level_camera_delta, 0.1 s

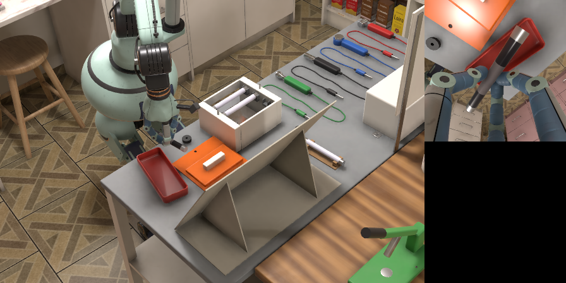R -198 1087 1207, -2 100 -3, -66 -3 -75, 8, tips 0 -19 146, 6 6 144, -6 6 144. Base. Camera 1218, -4 67 74, 100 7 0

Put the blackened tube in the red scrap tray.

R479529486501526499492t500520490i483487487m517487487 B500500500
